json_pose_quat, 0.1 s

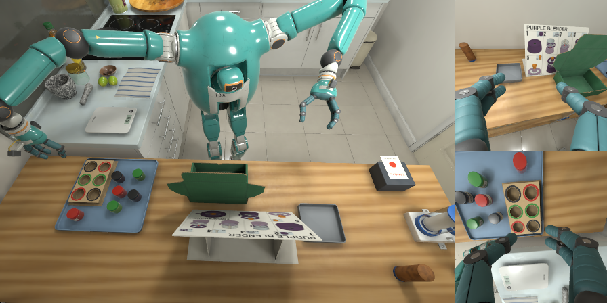R 325 -719 239, 0 -2 -100, -30 -95 2, 46, tips 0 -32 146, 12 31 147, -12 31 147. L 468 245 302, 75 -45 -48, -48 -87 6, 83, tips 0 51 145, 12 -50 146, -12 -50 147. Base. Camera 872 -180 882, -52 12 -85, 24 97 -1
{"right": {"position": [0.325, -0.719, 0.239], "rotation": [0.012, 0.989, -0.150, 0.000], "gripper": 0.046, "thumb": [0.000, -0.032, 0.146], "index": [0.012, 0.031, 0.147], "middle": [-0.012, 0.031, 0.147]}, "left": {"position": [0.468, 0.245, 0.302], "rotation": [0.153, 0.837, -0.198, 0.486], "gripper": 0.083, "thumb": [0.000, 0.051, 0.145], "index": [0.012, -0.050, 0.146], "middle": [-0.012, -0.050, 0.147]}, "base": [0.000, 0.000, 0.000]}

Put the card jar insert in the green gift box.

{"right": {"position": [0.309, -0.734, 0.238], "rotation": [0.020, 0.986, -0.167, 0.005]}, "left": {"gripper": 0.084}}
